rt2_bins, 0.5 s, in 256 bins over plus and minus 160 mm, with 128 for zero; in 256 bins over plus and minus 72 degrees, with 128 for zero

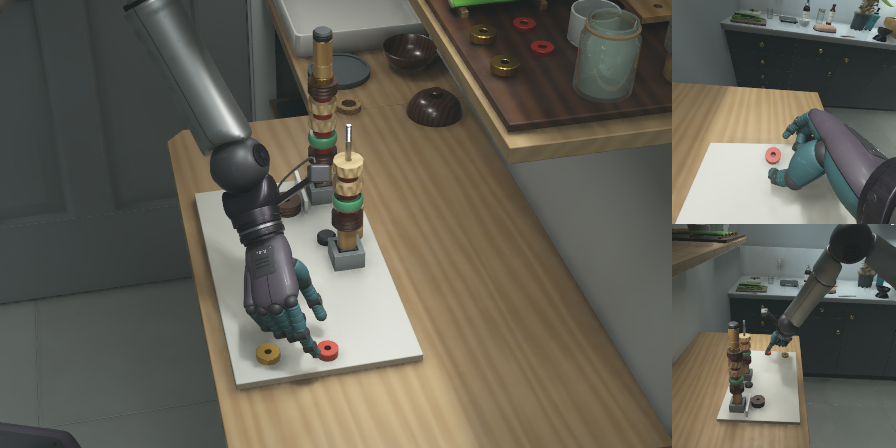R 636 -49 55, 48 2 -88, 4 -100 0, 34, tips 14 13 124, 15 81 126, 6 44 74, -10 40 66, -21 39 59. Base. Camera 815 -1091 1061, -12 78 -62, 99 15 1

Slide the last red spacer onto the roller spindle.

0 134 128 115 128 128 128 183 128 133 128 128 123 128 128 128 128 128 128 128 128 128 128 128 128 128
